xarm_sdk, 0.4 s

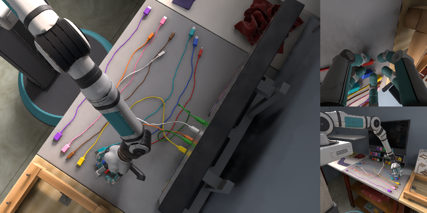R 565 -306 28, -27 -55 -79, -81 -32 50, 35, tips 0 -25 147, 25 -8 146, 15 21 147, -15 21 147, -24 -8 147. Base. Camera 748 -245 1274, -11 19 -98, 85 53 1
arm.set_servo_cartesian([565.3, -306.2, 28.2, 147.7, -21.0, -55.6])
arm.set_gripper_position(191)
arm.move_thumb(0.0, -25.5, 146.7)
arm.move_index(24.8, -8.0, 146.5)
arm.move_middle(15.4, 20.8, 146.5)
arm.move_ring(-15.4, 20.7, 146.7)
arm.move_little(-24.2, -7.6, 146.9)
base.move(0.0, 0.0, 0.0)

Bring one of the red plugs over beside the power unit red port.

arm.set_servo_cartesian([566.0, -306.3, 22.7, 147.7, -21.1, -55.5])
arm.set_gripper_position(111)
arm.move_thumb(0.0, -19.9, 146.7)
arm.move_index(17.0, -5.9, 146.6)
arm.move_middle(10.4, 14.2, 146.6)
arm.move_ring(-10.4, 14.1, 146.8)
arm.move_little(-18.6, -5.6, 146.9)
base.move(-0.1, 0.0, 0.0)
